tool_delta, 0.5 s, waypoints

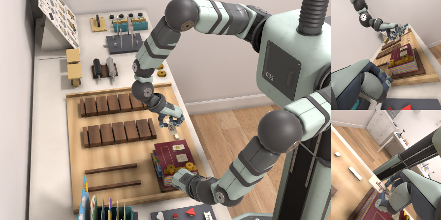R 26 971 1186, 0 100 0, 98 0 21, 10, tips 14 23 91, 14 55 92, 6 37 55, -8 35 49. L 68 987 927, 4 92 38, 69 25 -68, 0, tips 18 -37 68, 14 -40 105, 5 -36 63, -8 -34 56. Base. Camera 1087, 0 60 80, 100 -1 0

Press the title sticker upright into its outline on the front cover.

R421468518500500500490t500503499i501495498m500500500r500500500 L501500500t501500500i500499500m500500500r500500499
